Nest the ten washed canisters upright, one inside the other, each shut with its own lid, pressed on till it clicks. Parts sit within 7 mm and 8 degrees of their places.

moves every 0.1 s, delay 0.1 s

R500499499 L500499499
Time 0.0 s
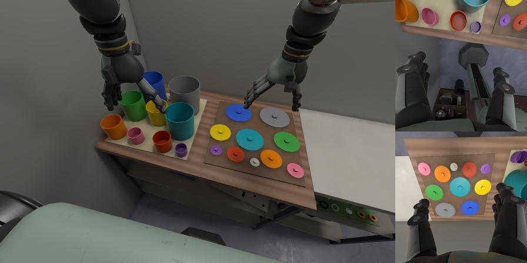C551 R561581341500600500403500523126t500425645i523574647m500574647r477574647e595496275 L459572331501600499597499477126t500576645i523426647m500426647r477426647e398491286 E513551

R500502498 L501501499
R500508498e499509501 L501508498e502508502
R501515499e499518501 L501516498e502517501
R501522499e499523502 L500521499e501522502
R500526499e501524503 L500525500e501522503
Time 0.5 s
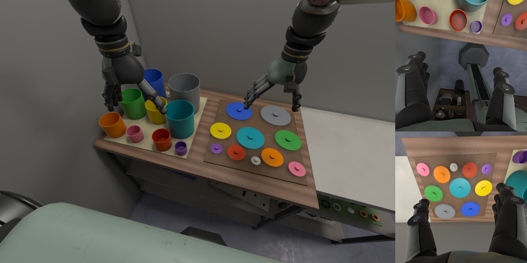C551 R561581342500600500403500523126t500425645i523574647m500574647r477574647e596495276 L459573331501600499597499477126t500576645i523426647m500426647r477426647e398490287 E513551

R500523498e500523502 L500523499e501521503
R501520498e499521501 L500520498e501521502
R501518499e499521501 L501519498e501520501
R500518499e499521502 L501518498e502520501
R500519499e499521501 L500519498e502520501
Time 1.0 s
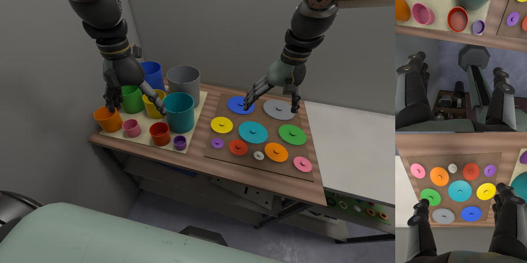C551 R561583342500600500403500523126t500425645i523574647m500574647r477574647e596495276 L459574331501600499597499477126t500576645i523426647m500426647r477426647e398490287 E513551

R500518499e498520501 L500517499e502519501
R500513498e497517499 L500512499e503517500
L501504499
L501500498
hold
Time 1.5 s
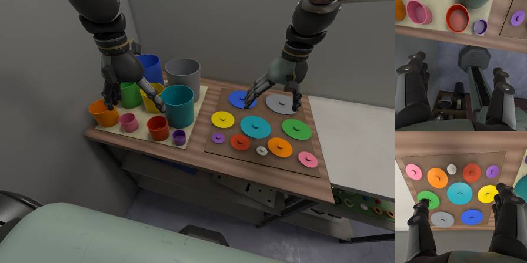C551 R561581341500600500403500523126t500425645i523574647m500574647r477574647e595495275 L459572331501600499597499477126t500576645i523426647m500426647r477426647e398491286 E513551

R501501499
hold
hold
B500502494
B501505484
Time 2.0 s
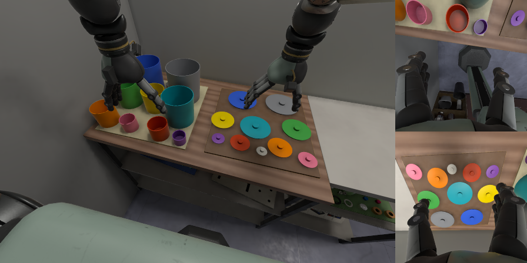C551 R561581342500600500403500523126t500425645i523574647m500574647r477574647e595496276 L459572331501600499597499477126t500576645i523426647m500426647r477426647e398491286 E513551

B502508472
B502511462
B502514453
B503517443
B504519436
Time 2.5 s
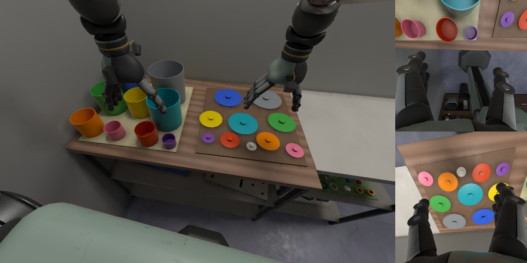C551 R561581342500600500403500523126t500425645i523574647m500574647r477574647e595496277 L459572331501600499597499477126t500576645i523426647m500426647r477426647e397491284 E513551

B505520431
B505521426
B505522423
B505523423
B505523423
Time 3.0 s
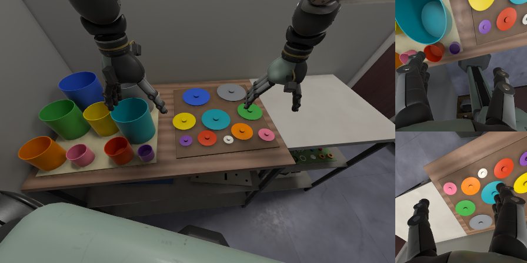C551 R561581342500600500403500523126t500425645i523574647m500574647r477574647e595496278 L459572331501600499597499477126t500576645i523426647m500426647r477426647e397491283 E513551

B505522426
B505520430
B504518437
B503516443
B503514453
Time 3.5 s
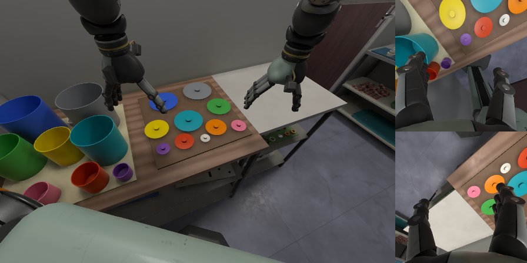C551 R561581342500600500403500523126t500425645i523574647m500574647r477574647e595496277 L459572331501600499597499477126t500576645i523426647m500426647r477426647e397491284 E513551

B502511463
B501508473
B501505484
hold
hold
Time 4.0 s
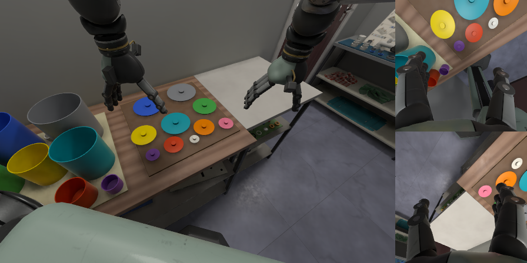C551 R561581342500600500403500523126t500425645i523574647m500574647r477574647e596496276 L459572331501600499597499477126t500576645i523426647m500426647r477426647e398491286 E513551

hold
hold
E504499
E524495
E554489
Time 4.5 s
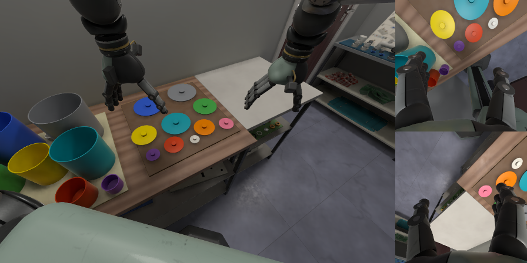C551 R562581341500600500403500524126t500425645i523574647m500574647r477574647e596496275 L460572331501600499597499476126t500576645i523426647m500426647r477426647e398491287 E513551

E581483
E593481
E582483
E554489
hold
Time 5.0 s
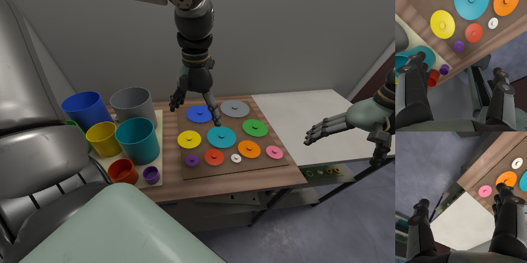C546 R601583307500600500420500560126t500425645i523574647m500574647r477574647e606497232 L504574338500600499580499440126t500576645i523426647m500426647r477426647e430493322 E537546

hold
hold
hold
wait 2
L497499500500498500500t500498500i500502500m500502500r500502500
L494500501500496500500t500495500i500505500m500505500r500505500
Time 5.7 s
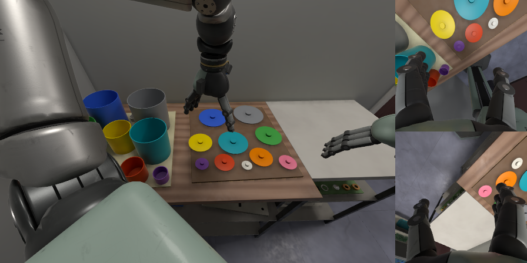C545 R606583300500600500424500565126t500425645i523574647m500574647r477574647e606498226 L510574338500600499576499435126t500576645i523426647m500426647r477426647e435493326 E540545

L489501503500493500500t500492500i500508500m500508500r500508500e493500497
L484501505500490500500t500490500i500510500m500510500r500510500e489498493
L479501506500486500500t500490500i500511500m500511500r500511500e484500492
L474502508500483500500t500491500i500511500m500511500r500511500e482500490
L472503509500482500500t500493500i500511500m500511500r500511500e481501490
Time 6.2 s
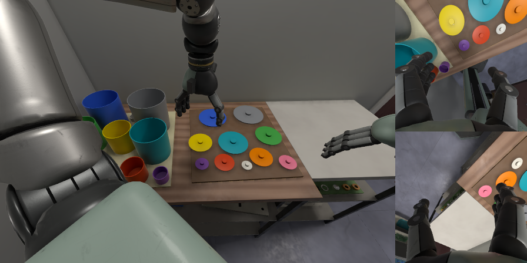C545 R606583300500600500424500565126t500425645i523574647m500574647r477574647e606498226 L502575341500600499587499451106t500563645i523440647m500440647r477440647e429493324 E540545

L471502510501481500500t500494500i500511500m500511500r500511500e482501489
L471502510501481501500t500494500i500511500m500511500r500511500e483501489
L472502509500482501500t500493500i500511500m500511500r500511500e485499487
L472503509500482500500t500492499i500511500m500511500r500511500e486499487
L472502510500481500500t500491499i500512500m500512500r500512500e487498486
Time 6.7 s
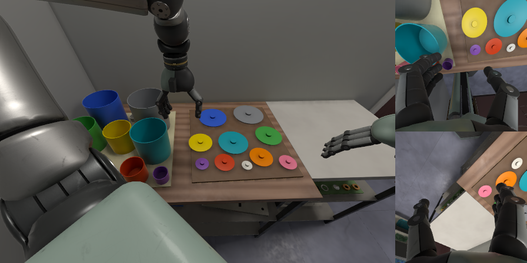C545 R606583301500600500424500565126t500425645i523574647m500574647r477574647e606498226 L486577347501600499599499485081t500555646i523456647m500456647r477456647e418494317 E540545

L472502510500481500500t500490500i500512500m500512500r500512500e488502490
L472502510501481501500t500490500i500512500m500512500r500512500e489501489
L472502510501482501500t500490500i500512500m500512500r500512500e492498488
L472502509500482501500t500490500i500512500m500512500r500512500e491501491
L472502509500481500500t500490500i500512500m500512500r500512500e491502492
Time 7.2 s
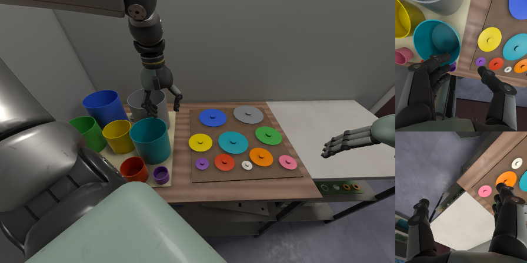C545 R606583301500600500424500565126t500425645i523574647m500574647r477574647e606498226 L471579354501600499598499521051t500542645i523473647m500473647r477473647e410495310 E540545

L473502509500481500500t500489500i500506500m500506500r500506500e495497488
L472502509501481501500t500488500i500506500m500506500r500506500e496497490
L472502510501481501500t500487500i500505500m500505500r500505500
L472502510500481500500t500487500
L472503510500482500500i500501499m500501499r500501499
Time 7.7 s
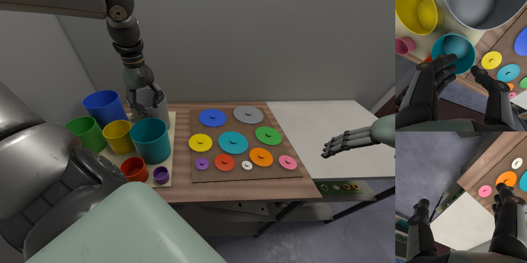C545 R606583301500600500424500565126t500425645i523574647m500574647r477574647e606498226 L455581360501600500584499555025t500526645i523484647m500484647r477484647e405496304 E540545

L472502509500482501500t500494498i500504499m500504499r500504499e500496493
L472502509501481501500t500498500i500500499m500500499r500500499e504493492
L473501509501481501500t500496500e500498496
L472502510500481500500t500495499i500501500m500501500r500501500
L471503510500481500500t500490496i500505499m500505499r500505499
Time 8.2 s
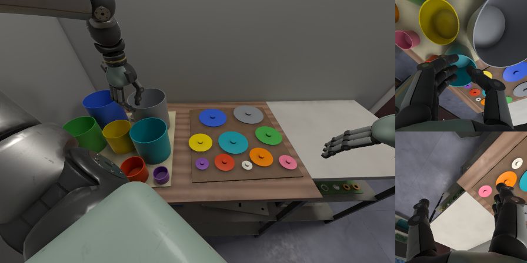C545 R606583301500600500424500565126t500425645i523574647m500574647r477574647e606498226 L440582366501600500559499581015t500518645i523486646m500486646r477486646e402496301 E540545

L472503510500482500500t500499500i500500501m500500501r500500501
L473502510500482501500
L473501509501481501500i500497501m500497501r500497501
L472502509501481501500e500502502
L472502509500481500500e506496503
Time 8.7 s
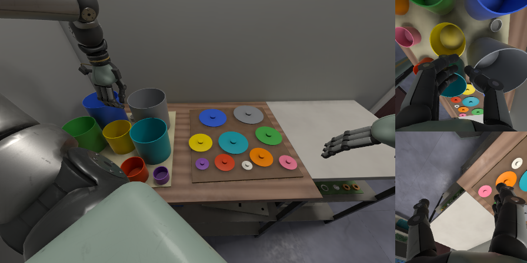C545 R606583301500600500424500565126t500425645i523574647m500574647r477574647e606498226 L424584373501600500526499597012t500516645i523486647m500486647r477486647e400499301 E540545

L472502510500482500500e505497505
L472502510500481501500
L472503510500481501500
L472503510501481500500
L473502509501482500500
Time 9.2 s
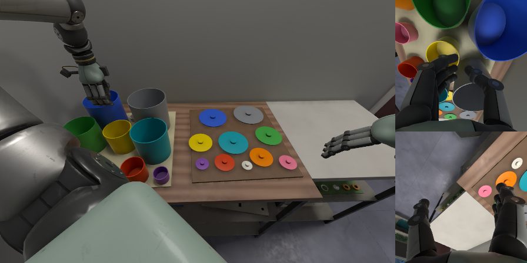C545 R606583301500600500424500565126t500425645i523574647m500574647r477574647e607498226 L408586379501600500490500600013t500516645i523486647m500486647r477486647e401499304 E540545

L474501508500483501500
L478501507500485501500e505502510
L483501506500488500500e507499508
L488500503501492500500e505499505
L493500501501495500500
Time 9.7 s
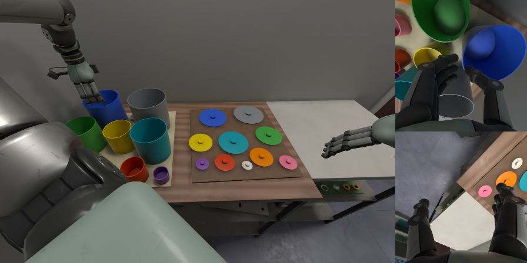C545 R606583300500600500424500565126t500425645i523574647m500574647r477574647e607498226 L396588384501600500463500593013t500516645i523486647m500486647r477486647e402501308 E540545

L497499500
L499499499
hold
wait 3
L501498497
L501497497
